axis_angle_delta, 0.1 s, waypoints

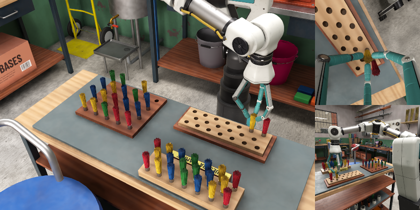R 485 194 958, -2 3 -100, -43 90 3, 22, tips 0 -17 198, 15 9 198, -15 9 198. Base. Camera 1303 336 1659, -66 -40 -63, -47 88 -6

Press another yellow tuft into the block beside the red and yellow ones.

position: 0.1 -2.2 3.0; rotation: -0.66 -0.75 -0.07 0.7; gripper: 2.4; thumb: 0.0 -0.2 0.1; index: 0.2 0.1 0.1; middle: -0.2 0.1 0.1
base: 0.0 0.0 0.0
